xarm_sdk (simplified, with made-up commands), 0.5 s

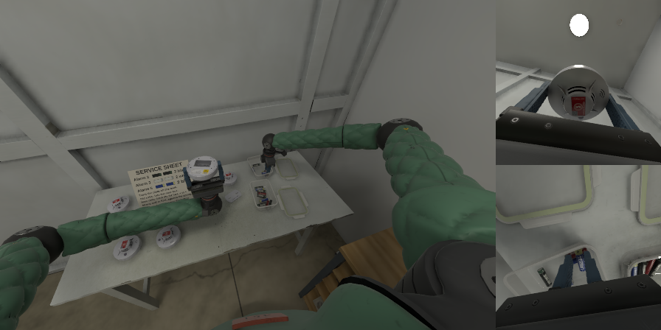R 806 -355 47, 0 -1 -100, -99 11 0, 22. L 568 -2 377, 0 -1 100, 0 -100 -1, 99. Base. Head -17 42. Camera 145 -27 758, 70 -22 -68, -29 -96 0
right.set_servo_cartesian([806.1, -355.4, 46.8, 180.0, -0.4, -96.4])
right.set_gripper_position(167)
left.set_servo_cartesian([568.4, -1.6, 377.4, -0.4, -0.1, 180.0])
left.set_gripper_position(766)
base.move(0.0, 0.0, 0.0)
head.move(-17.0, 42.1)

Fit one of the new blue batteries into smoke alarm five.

right.set_servo_cartesian([806.1, -355.3, 34.0, 180.1, -0.4, -96.4])
left.set_servo_cartesian([568.2, -1.5, 377.8, -0.4, -0.1, 180.0])
left.set_gripper_position(691)
head.move(-16.9, 42.0)
